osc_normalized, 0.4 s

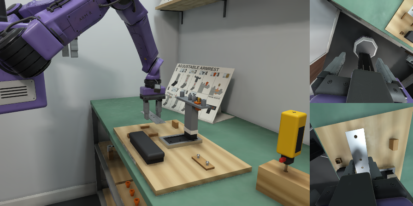R 525 -183 94, 0 1 -100, 95 -30 -1, 42. L 320 140 339, 0 0 -100, 0 -100 0, 94. Base. Camera -57 -896 380, 62 74 -24, 77 -64 0

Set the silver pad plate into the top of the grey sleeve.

[0.135, -0.306, 0.474, 0.000, 0.000, 0.000, 0.32, 0.000, 0.000, 0.000, 0.000, 0.000, 0.000, -1.00, 0.000, 0.000, 0.000]
